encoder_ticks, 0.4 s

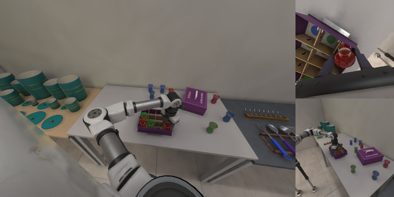R joints -76 88 91 121 92 90 -21, 641 110 72, -1 0 -100, -40 -92 1, 58. Torso joints 633. Base. Camera 244 41 633, 66 37 -65, 49 -87 0
1184,3044,3088,3421,3099,3073,1806,58,633,0,0,2048

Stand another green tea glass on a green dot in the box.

1220,3084,3026,3411,3035,3106,1779,72,633,0,0,2048
